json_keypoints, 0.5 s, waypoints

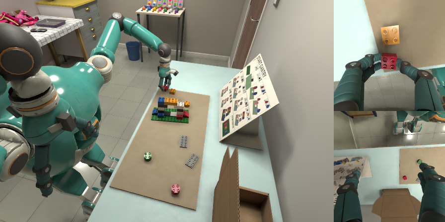R 311 -231 1117, 0 0 -100, 0 100 0, 126, tips 0 -75 146, 12 74 147, -12 74 147. L 334 481 831, 1 2 -100, -23 -97 -2, 26, tips 0 21 145, 12 -22 146, -12 -22 146. Base. Camera 562 -395 1454, -17 72 -67, 97 25 2
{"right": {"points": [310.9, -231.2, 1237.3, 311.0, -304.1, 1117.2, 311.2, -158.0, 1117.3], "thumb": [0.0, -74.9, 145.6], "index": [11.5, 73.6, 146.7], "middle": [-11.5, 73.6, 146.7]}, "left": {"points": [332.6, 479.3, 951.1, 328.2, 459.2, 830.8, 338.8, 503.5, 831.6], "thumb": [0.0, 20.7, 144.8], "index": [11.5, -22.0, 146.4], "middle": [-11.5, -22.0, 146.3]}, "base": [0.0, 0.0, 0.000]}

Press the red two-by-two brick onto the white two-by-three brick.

{"right": {"points": [310.8, -231.3, 1237.3, 310.9, -304.2, 1117.2, 311.1, -158.1, 1117.3]}, "left": {"points": [369.8, 423.6, 1010.9, 368.0, 410.7, 890.6, 372.0, 441.1, 891.2], "thumb": [0.0, -1.7, 135.2], "index": [11.5, -3.1, 139.5], "middle": [-11.5, -3.1, 139.4]}, "base": [0.0, 0.1, 0.000]}
